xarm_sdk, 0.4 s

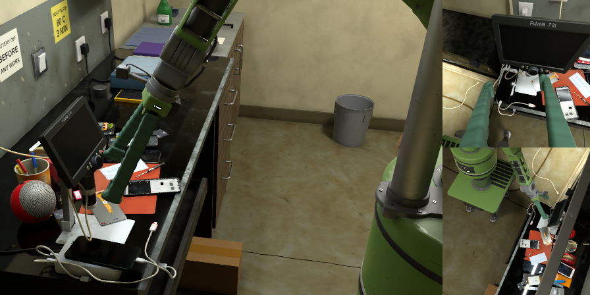R 242 686 204, -14 48 -87, 95 31 2, 140. Camera -645 333 806, 86 11 -49, 15 -99 3
arm.set_servo_cartesian([242.1, 686.1, 203.9, 178.7, -29.6, 108.7])
arm.set_gripper_position(850)

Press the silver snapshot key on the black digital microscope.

arm.set_servo_cartesian([242.0, 676.5, 209.1, 178.8, -29.5, 108.7])
